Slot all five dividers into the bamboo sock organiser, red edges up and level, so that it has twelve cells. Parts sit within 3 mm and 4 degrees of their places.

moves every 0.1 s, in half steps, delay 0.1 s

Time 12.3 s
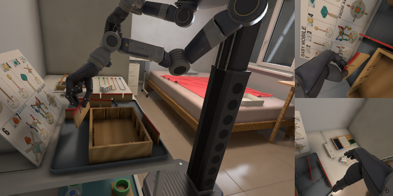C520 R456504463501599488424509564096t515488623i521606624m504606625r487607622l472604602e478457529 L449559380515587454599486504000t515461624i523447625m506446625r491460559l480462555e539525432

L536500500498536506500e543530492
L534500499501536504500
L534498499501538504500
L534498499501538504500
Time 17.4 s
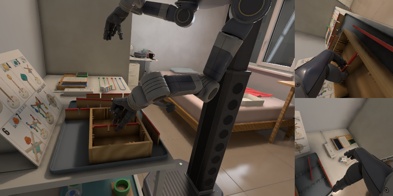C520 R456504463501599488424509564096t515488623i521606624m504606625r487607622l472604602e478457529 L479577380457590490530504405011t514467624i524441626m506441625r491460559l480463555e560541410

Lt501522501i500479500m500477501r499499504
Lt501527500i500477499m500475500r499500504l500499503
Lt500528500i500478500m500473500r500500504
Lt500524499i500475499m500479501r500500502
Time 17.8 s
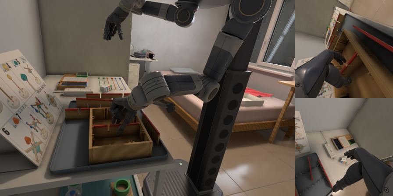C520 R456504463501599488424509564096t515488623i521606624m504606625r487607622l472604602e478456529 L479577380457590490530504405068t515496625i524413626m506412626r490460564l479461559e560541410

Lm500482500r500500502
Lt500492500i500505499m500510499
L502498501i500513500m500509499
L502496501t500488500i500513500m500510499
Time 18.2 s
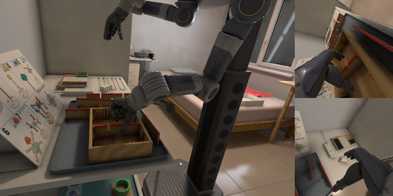C520 R456504463501599488424509564096t515488623i521606624m504606625r487607622l472604602e478456529 L479577380457590490530504405077t515500625i524408626m506409626r490460566l479461559e560541410

Lt500491500i500511500m500510500
L503496499t500490500i500513500m500512500
L503496499t500489500i500512500m500512500
L502494501t500490500i500512500m500512500
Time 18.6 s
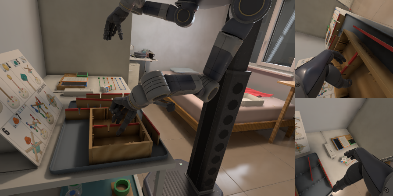C520 R456504463501599488424509564096t515488623i521606624m504606625r487607622l472604602e478456529 L479576380457590490530504405052t515488625i524422625m506421625r490460566l479461559e560541410

L502488501t500491500i500512500m500512500
L502476501t500491500i500511500m500512500
L502454501t500490500i500505500m500506500
L496440505t500499500m500501500e465490509
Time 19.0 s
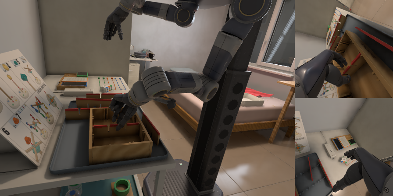C520 R456504463501599488424509564096t515488623i521606624m504606625r487607622l472604602e478457529 L479571380457590490530504405028t515477625i524435625m506434626r490460566l479461559e558541410

L483444513t500494498i500504499m500504498r500500499
L466458524503500499500t500495500i500501500m500502500r500500501
L446476539503500497500t500493499i500502500m500503500r500499500
L430492548501500496500t501490498i499503499m500503499r500499498l500499498
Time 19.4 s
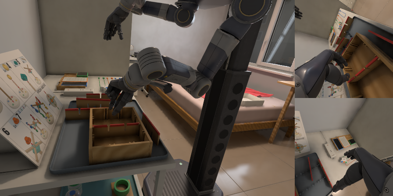C520 R456504463501599488424509564096t515488623i521606624m504606625r487607622l472604602e478457529 L472562386458590491530505405020t515471624i524436625m506436625r490460566l479461559e550538413

L422502553501498496500t500499500i500499500m500499500r500500501l500500501
L421508557503498497500r500500501l500500501e455472520
L420516559503500497500e453470520
L421522557503500499500e455470514
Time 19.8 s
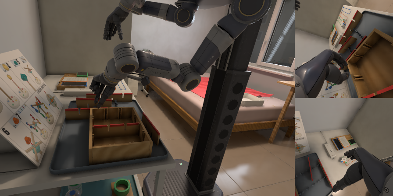C520 R456504463501599488424509564096t515488623i521606624m504606625r487607622l472604602e478457529 L454564398461592493531505405019t515470624i524436625m506436625r490460566l479461560e540532417

L429522552503498499500t500501500
L441520543503498499500
L460514529501500498500
L478506516
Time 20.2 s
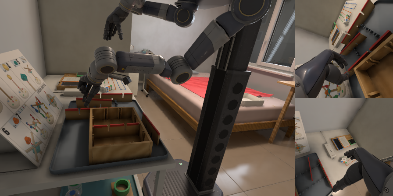C520 R456504463501599488424509564096t515488623i521606624m504606625r487607622l472604602e478457529 L440568408463593494531506405020t515470624i524435625m506435625r490459566l479461560e532527418

L492502506
hold
hold
L505516498
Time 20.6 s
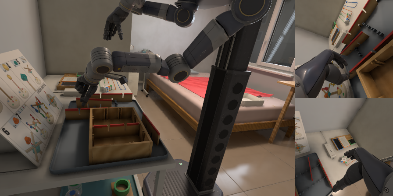C520 R456504463501599488424509564096t515488623i521606624m504606625r487607622l472604602e478457529 L439569409463593494531506405020t515470624i524435625m506435625r490459566l479461560e531526418

L505532498501498503500
L503536499
L503532499
L503524499
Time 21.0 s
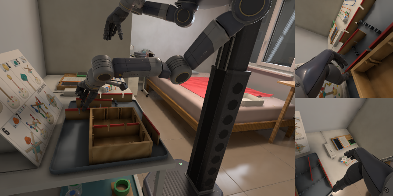C520 R456504463501599488424509564096t515488623i521606624m504606625r487607622l472604602e478457529 L439576409462592494532507405020t515470624i524435625m506435625r490459566l479461560e533528417

L503514499
L503506499
hold
hold
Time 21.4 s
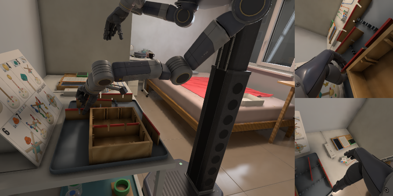C520 R456504463501599488424509564096t515488623i521606624m504606625r487607622l472604602e478457529 L439578409462592494532507405020t515470624i524435625m506435625r490459566l479461560e533528417

Lt500496500i500504500m500504500
Lm500505500
Lt500496500i500505500
Lt500496500i500505500m500505500
Lt500496500i500505500m500505500
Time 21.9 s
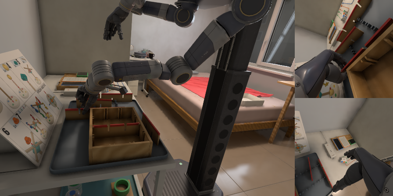C520 R456504463501599488424509564096t515488623i521606624m504606625r487607622l472604602e478457529 L439578409462592494532507405010t515466624i524441625m506441625r490459566l479461560e533528417

Li500505500m500505500
Lt500496500i500505500m500505500
Lt500496500i500505500m500505500
Lt500497499i499502499m500501499
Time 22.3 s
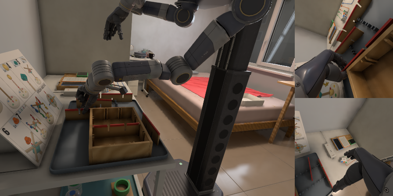C520 R456504463501599488424509564096t515488623i521606624m504606625r487607622l472604602e478457529 L439578409462592494532507405002t515463625i524446626m506446626r490459566l479461560e533528417

Lt501488496i498505498m500504497r500500498l500499498
Lt502480492i498508496m499508495r500500497l501500497
Lt502479491i498509496m499510495l501500497
Lt503479491i498511495m499511494r500500497l501499497
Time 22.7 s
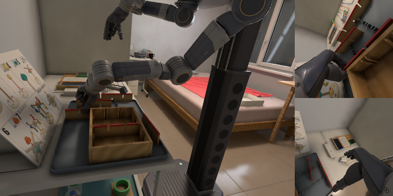C520 R456504463501599488424509564096t515488623i521606624m504606625r487607622l472604602e478457529 L439578409462592494532507405000t515461624i524446625m506446625r490459564l479461557e533528417

Lm500511495r500500497l501500497
Ll500500498
Lt502480492r500500497l500500498
hold
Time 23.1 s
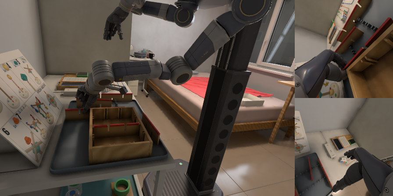C520 R456504463501599488424509564096t515488623i521606624m504606625r487607622l472604602e478457529 L439578409462592494532507405000t516461624i524447625m507446625r490460560l479460554e533528417

Lr500500498l501501500
hold
Li497510496
hold
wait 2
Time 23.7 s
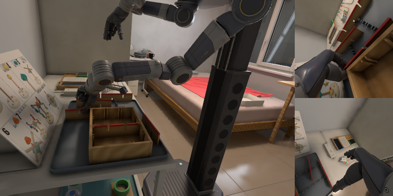C520 R456504463501599488424509564096t515488623i521606624m504606625r487607622l472604602e478457529 L439578409462592494532507405000t515461624i523446625m507446625r491460559l479461554e533528417

hold
hold
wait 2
L502486501
L502472501
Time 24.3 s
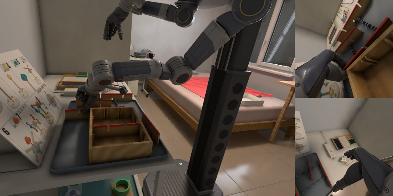C520 R456504463501599488424509564096t515488623i521606624m504606625r487607622l472604602e478457529 L439578409462592494532507406000t515461624i523446625m507447625r491460559l479461554e533528417

L503448499e490488509
L504430499e485484512
L504424501e484484509
L504430499e485486507
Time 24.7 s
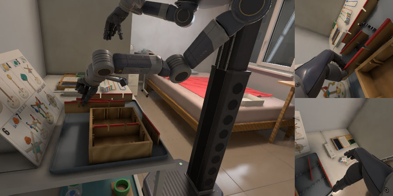C520 R456504463501599488424509564096t515488623i521606624m504606625r487607622l472604602e478456529 L439566409462592494532507405000t515461624i523446625m507447625r491460559l479461554e531525419

L507448492501492498500
L513472486501484498500
L522488480500476500500
L526496473500468500500
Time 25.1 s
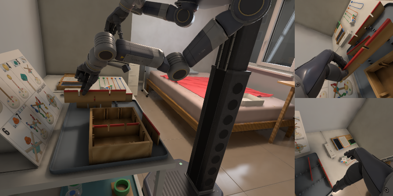C520 R456504463501599488424509564096t515488623i521606624m504606625r487607622l472604602e478456529 L441556407463593491540507408000t515461624i523446625m507447625r491460559l479461554e533526421

L530498468501464498500
L533498467503464499500
L533500465503464499500
L531500464501464498500e532514511
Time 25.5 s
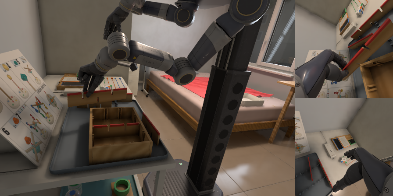C520 R456504463501599488424509564096t515488623i521606624m504606625r487607622l472604602e478456529 L448556399468593482563507423000t515461624i523446625m507447625r491460559l479461554e542531423

L531500464500462500500e531512513
L533498467500462500500
L533498467501464498500
L531500466503464499500
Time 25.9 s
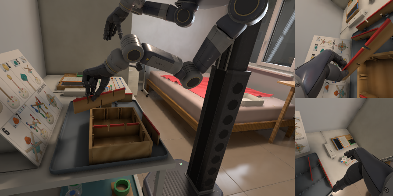C520 R456504463501599488424509564096t515488623i521606624m504606625r487607622l472604602e478457529 L454556391475593474582507444000t515461624i523446625m507447625r491460559l479461554e549534425

L531500466503464499500
L531500464501464498500
L531498464500464500500e520502509
L531498466500464500500e519500513
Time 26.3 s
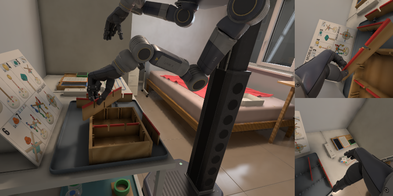C520 R456504463501599488424509564096t515488623i521606624m504606625r487607622l472604602e478456529 L461556383483594469595507469000t515461624i523446625m507447625r491460559l479461554e555536426

L533498467502464501500e515500512
L533500467502462501500e511500510
L531502464501462498500
L531506466501464498500
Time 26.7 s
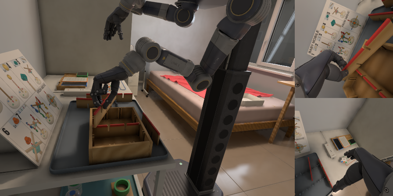C520 R456504463501599488424509564096t515488623i521606624m504606625r487607622l472604602e478457529 L468556376492594467600507497000t515461624i523446625m507447625r491460559l479461554e559536428

L528510467502466501500
L525514471502468501500
L520512479500476500500
L513508488500484500500
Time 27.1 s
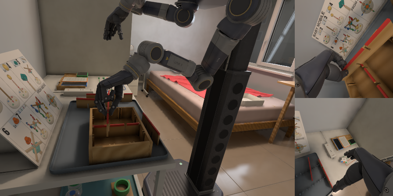C520 R456504463501599488424509564096t515488623i521606624m504606625r487607622l472604602e478457529 L474559369501594467597507522000t515461624i523446625m507447625r491460559l479461554e561536429

hold
L503500499
hold
hold
L504504501
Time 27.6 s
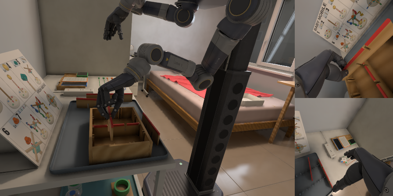C520 R456504463501599488424509564096t515488623i521606624m504606625r487607622l472604602e478457529 L475560368502594467596507526000t515461624i523446625m507447625r491460559l479461554e561536430

L504510501
L504512501
L502512501
L503510499
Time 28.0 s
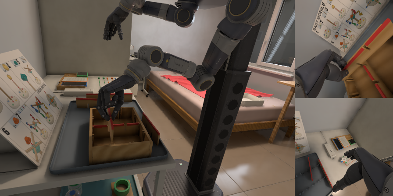C520 R456504463501599488424509564096t515488623i521606624m504606625r487607622l472604602e478457529 L475562368502594467596507526000t515461624i523446625m507447625r491460559l479461554e562536429

L503508499e499498504
L503506499
L503504497
L503508497
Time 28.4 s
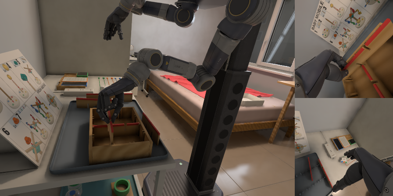C520 R456504463501599488424509564096t515488623i521606624m504606625r487607622l472604602e478457529 L475564368502594467596507526000t515461624i523446625m507447625r491460559l479461554e563536429

L503514499498500499500
L501520503496500499500
L501528503494500498500
L502532501
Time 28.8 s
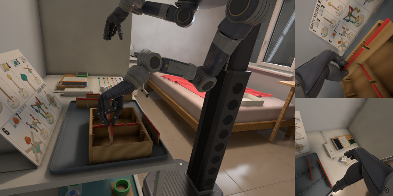C520 R456504463501599488424509564096t515488623i521606624m504606625r487607622l472604602e478457529 L475568368503594465596507526000t515461624i523446625m507447625r491460559l479461554e565537428

L504534501498500499500
L504530501
L502526501
L502518501502500501500
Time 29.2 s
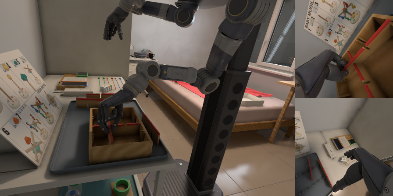C520 R456504463501599488424509564096t515488623i521606624m504606625r487607622l472604602e478457529 L475576368504593464596506526000t515461624i523446625m507447625r491460559l479461554e567538426

L502510501
hold
hold
hold
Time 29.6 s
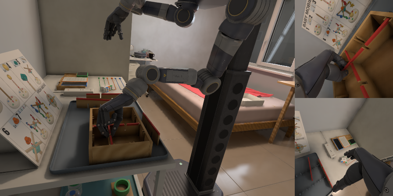C520 R456504463501599488424509564096t515488623i521606624m504606625r487607622l472604602e478457529 L475577368503593464596507526000t515461624i523446625m507447625r491460559l479461554e568538426

Rr500499500
Ri501500500m501500500r500480501l501492504
Ri502500500m502500500r501448487l503463506
Rr502437457l507439486
Ri502500500r502457447l506446460
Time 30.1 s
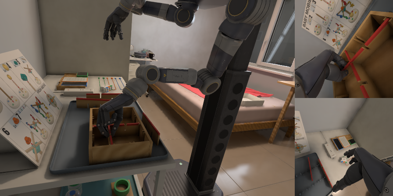C520 R456504463501599488424509564096t515488623i523605624m506606625r488555608l474566608e478457529 L475577368503593464596507526000t515461624i523446625m507447625r491460559l479461554e568538426

Rr502485460l505472455
Rr501499486l501496473
Rr500500498l500500491
Rt500504501i500493501m500496500r500500497l500501495 Lt501485494i498508497m499508496l500501500
